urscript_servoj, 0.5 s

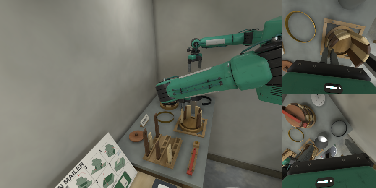R joints 78 49 -81 85 -99 89 -132, 662 -348 341, 0 -1 -100, -22 -97 1, 110. L joints 66 10 -97 76 -111 74 1, 572 -31 137, 0 -1 -100, -94 -34 0, 10. Torso joints 919. Base. Camera 26 809 770, 69 -58 -44, -68 -72 -11
servoj([1.3538, 0.8585, -1.4110, 1.4787, -1.7227, 1.5532, -2.3052]) # right
rq_move(0) # right
servoj([1.1504, 0.1762, -1.6901, 1.3341, -1.9429, 1.2891, 0.0137]) # left
rq_move(232) # left
set_torso([0.919])
set_base([0.000, 0.000, 0.0000])

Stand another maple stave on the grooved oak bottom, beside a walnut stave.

servoj([1.3537, 0.8576, -1.4110, 1.4771, -1.7227, 1.5532, -2.3059]) # right
servoj([1.1389, 0.1707, -1.6961, 1.3147, -1.9489, 1.2751, 0.0013]) # left
rq_move(255) # left
set_base([0.000, 0.000, -0.0004])
